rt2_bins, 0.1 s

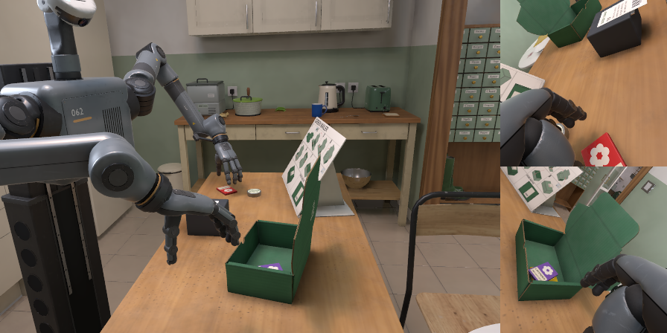R 528 -215 190, 8 11 -99, 62 78 13, 94, tips 17 -9 123, 29 101 125, 6 102 125, -18 102 121. L 250 488 63, 0 0 -100, -78 62 0, 96, tips 17 12 122, 29 -103 125, 6 -105 125, -18 -105 121. Base. Camera 834 -729 522, -35 89 -30, 93 36 -3

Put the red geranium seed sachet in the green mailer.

0 128 128 128 128 128 128 5 128 128 128 128 128 128 128 128 128 128 128 128 129 127 120 128 128 128 0 128 128 128 128 128 128 128 128 128 128 128 128 128 128 128
